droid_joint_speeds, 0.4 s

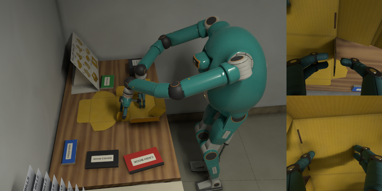R joints 70 29 -68 75 69 -82 -31, 494 -69 18, 1 1 -100, 1 100 1, 100, tips 0 -59 146, 12 58 147, -12 58 147. L joints 81 28 -76 58 72 -67 -41, 615 95 54, 24 -1 -97, 0 100 -1, 26, tips 0 22 130, 12 -21 131, -12 -21 131. Torso joints 482. Base. Camera 567 1420 1238, -5 -78 -62, -100 8 -3

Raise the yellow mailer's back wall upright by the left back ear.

[0.00, 0.00, 0.00, 0.00, 0.00, 0.00, 0.00, 0.32, 0.000, 0.000, 0.000, 0.000, 0.000, 0.000, 0.000, 0.000, 0.000, -0.01, -0.02, 0.00, -0.02, 0.00, 0.01, -0.01, 0.88, 0.000, -0.010, 0.000, 0.000, 0.014, 0.000, 0.000, 0.014, 0.000, 0.000, 0.000, 0.000, 0.000]
